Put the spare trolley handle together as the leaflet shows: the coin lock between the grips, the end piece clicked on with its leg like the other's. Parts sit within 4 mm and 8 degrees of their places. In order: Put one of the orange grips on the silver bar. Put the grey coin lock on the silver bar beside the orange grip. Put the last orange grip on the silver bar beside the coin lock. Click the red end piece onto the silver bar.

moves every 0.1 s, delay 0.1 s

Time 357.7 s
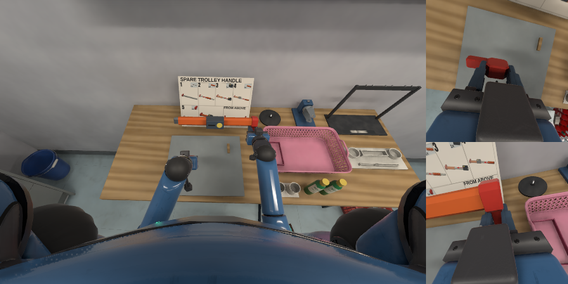C560 R549670373499547588600502500022e553654242 L471667329500583556600495508048e437652233 E501559

L477486524515468474500
L475487526515469473500
L473488528514471471500
L470489530514472469500
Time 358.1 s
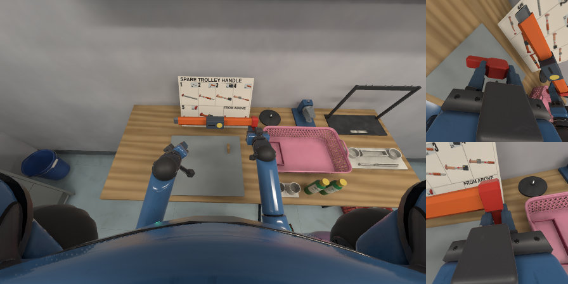C560 R549670373499547588600502500022e553654242 L458661342500567574569446548048e440651227 E501559

L469490532514474468500
L469491535513476467500
L475493540511480470500
L485496546509486477500
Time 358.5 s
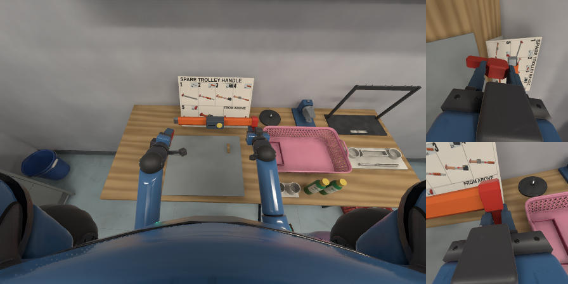C560 R549670373499547588600502500022e553654242 L447658356500553585522418552048e444652229 E501559

L494499543506492486500
L501500533502496494500
L504501520
L504500509
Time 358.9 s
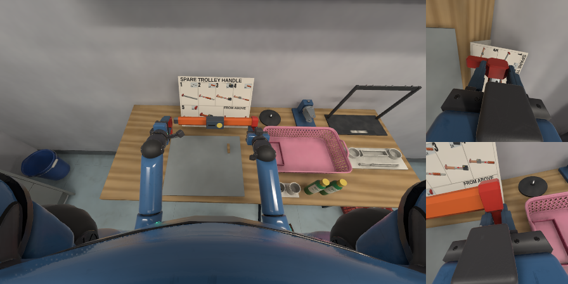C560 R549670373499547588600502500022e553654242 L444657373499547588501412547048e445654244 E501559

L502499502
hold
hold
hold
